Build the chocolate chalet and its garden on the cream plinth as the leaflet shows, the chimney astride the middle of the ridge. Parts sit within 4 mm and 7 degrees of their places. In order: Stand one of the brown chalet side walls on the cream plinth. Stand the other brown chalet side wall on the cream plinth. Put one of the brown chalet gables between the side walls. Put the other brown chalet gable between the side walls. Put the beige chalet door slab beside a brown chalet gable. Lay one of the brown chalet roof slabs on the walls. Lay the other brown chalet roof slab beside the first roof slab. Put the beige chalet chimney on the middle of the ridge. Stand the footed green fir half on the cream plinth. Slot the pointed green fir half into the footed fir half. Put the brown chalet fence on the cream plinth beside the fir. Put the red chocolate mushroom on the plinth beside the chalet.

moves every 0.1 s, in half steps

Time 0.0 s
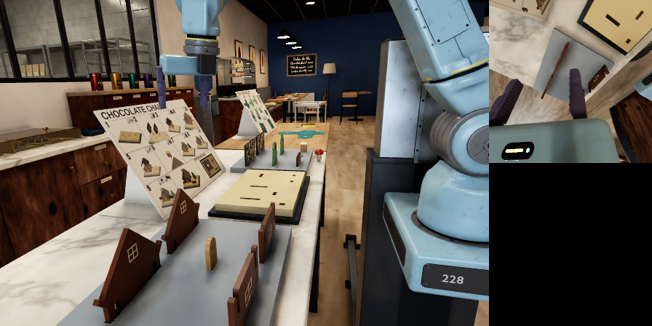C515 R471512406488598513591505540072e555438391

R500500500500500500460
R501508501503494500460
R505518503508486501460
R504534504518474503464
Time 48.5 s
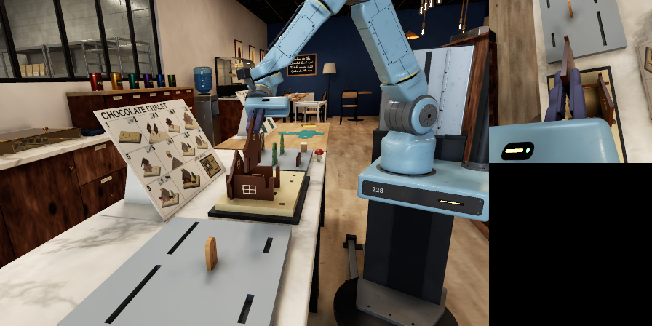C515 R499529419477561424404500530006e570443458

R562510558512500495500
R547514547512500495500
R526516530
R512512513
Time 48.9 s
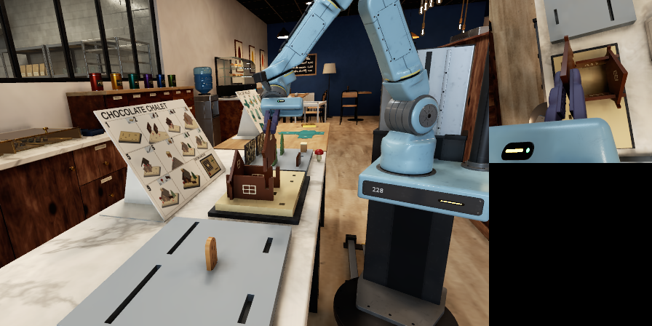C515 R508531428478566428405500530006e576439461

hold
R501502501501500499500
hold
hold
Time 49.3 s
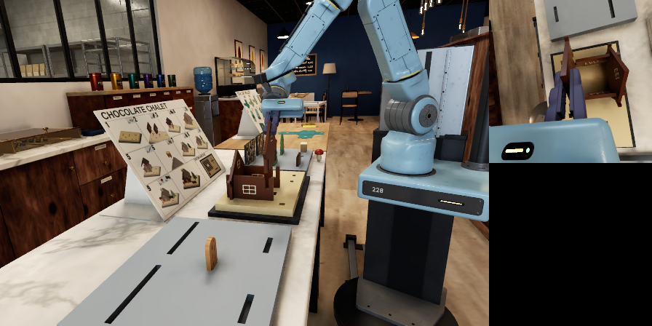C515 R508532428478567429405501530006e576439461

R499504499
R500510500
R500516500
R500520500
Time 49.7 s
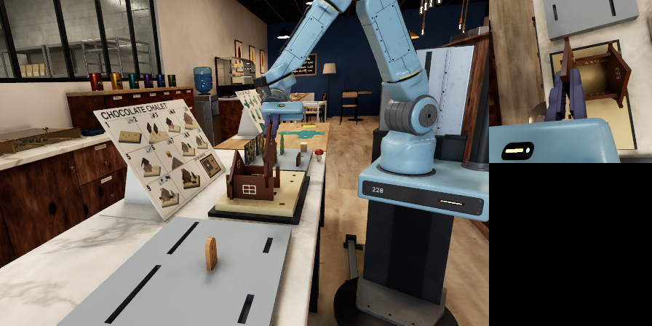C515 R508535428478566429405501530006e574440460

R500524500
R500528500
R500530500
R500528500
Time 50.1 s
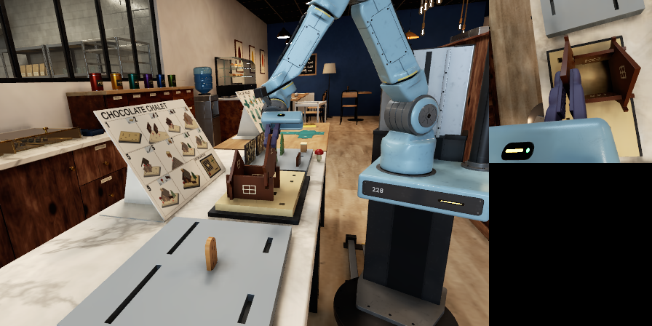C515 R508541428478566429405501530006e570442460

R500524500
R501522501
R500524500
R500526500
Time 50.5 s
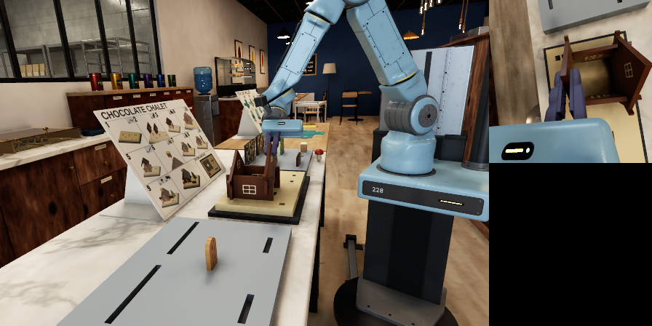C515 R508546428478566429405501530006e566445459

R500526500
R500522500
R500516500
R500508500
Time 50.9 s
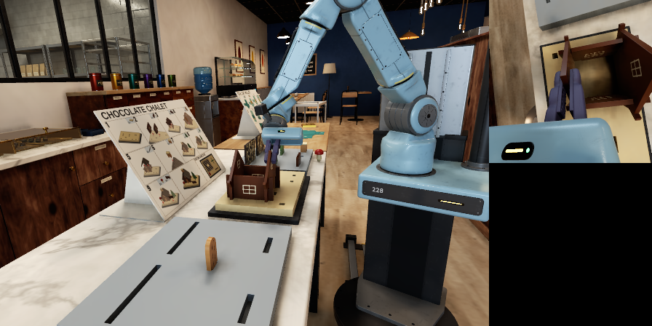C515 R508551428478567429405501530006e562447458

R501502501
hold
hold
R500502500501500499511
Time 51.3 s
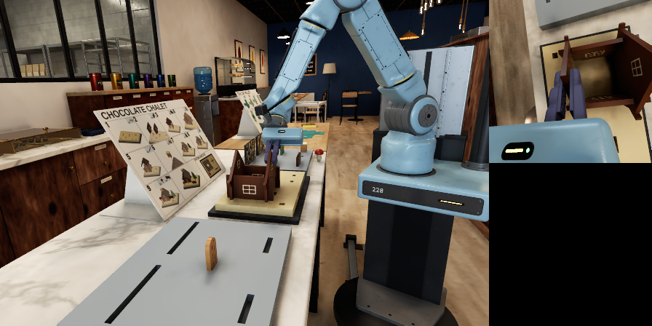C515 R508551428478566428405501530006e562447458

hold
hold
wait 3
R499498501
R500494506
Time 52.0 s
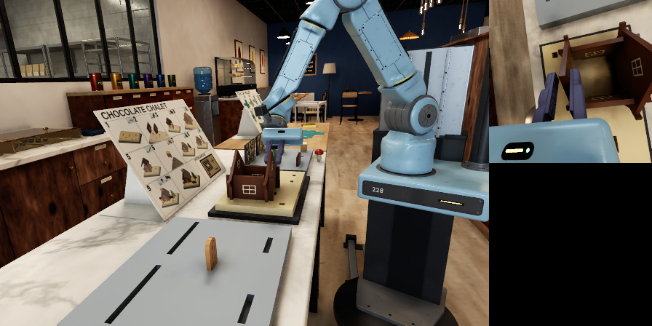C515 R508551428478567429405501530017e562447458

R500484516500502500500
R504474523500502500535
R504460520503508500500
R501448510504514499500
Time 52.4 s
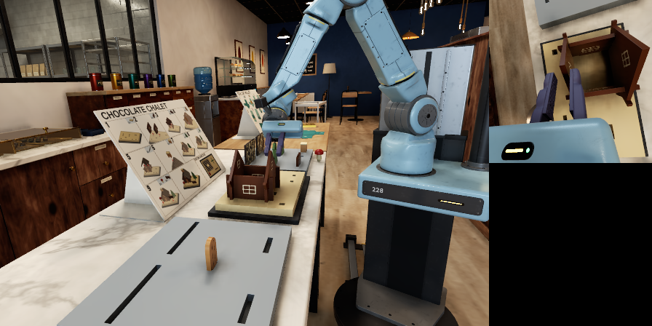C515 R508545432476567430406501533024e567444460

R496438490506522498500
R490432474506530498500
R488432460507534496500
R486436457507536496500
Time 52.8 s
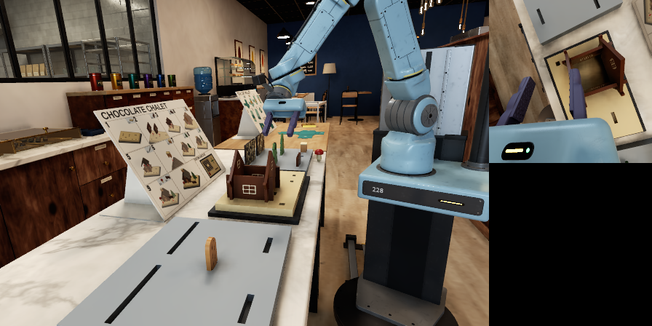C515 R507531427464571439414501552052e582436459

R483450451507536496500
R484474445504536496500
R481504436504538496500
R480528432504538496500
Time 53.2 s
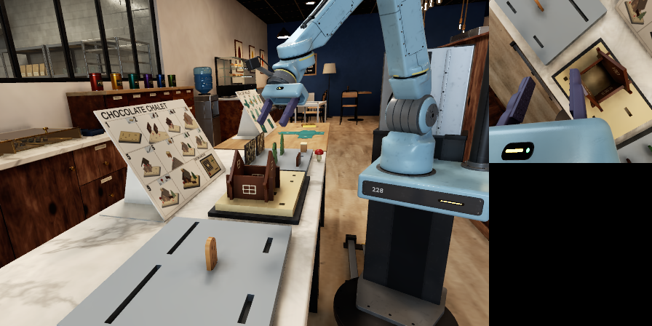C515 R503525415452575455432501573052e589435454

R480542429503536497500
R480548429501536499500
R480548429500538500500e477534422
R479550428500538503500e488540401
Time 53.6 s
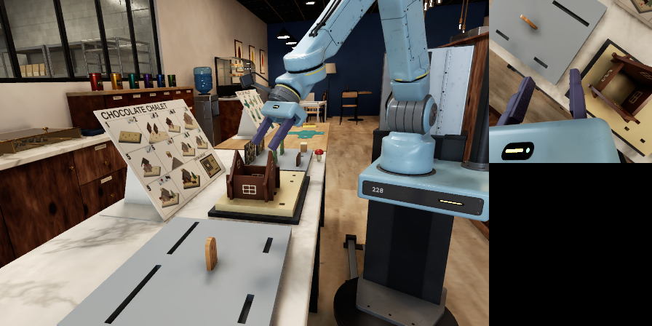C515 R499534400442576470455501590052e584441439

R480548429500536503500
R482548428500538503500
R480546429500538506500
R480548429499536508500
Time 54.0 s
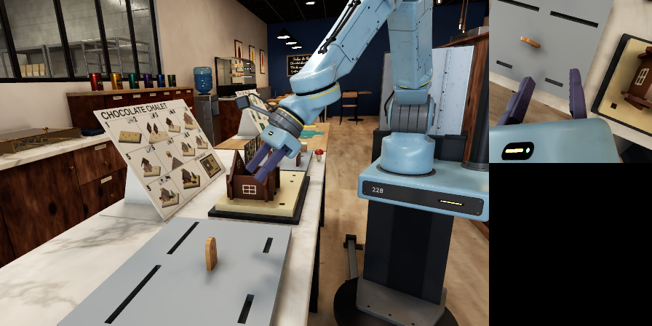C515 R494544385434574488482500598052e582452420

R480548429499536508500
R480546432499536508500
R479548433501536510500
R481546436502534509500
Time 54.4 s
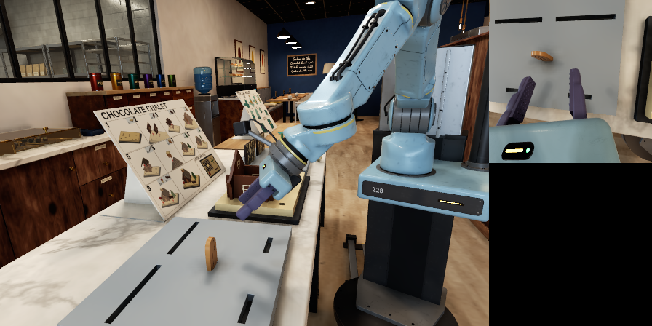C515 R490554370428569507510501600052e579467403

R481544448502528509500
R481538463501520507500
R484526479501512504500
R488516492
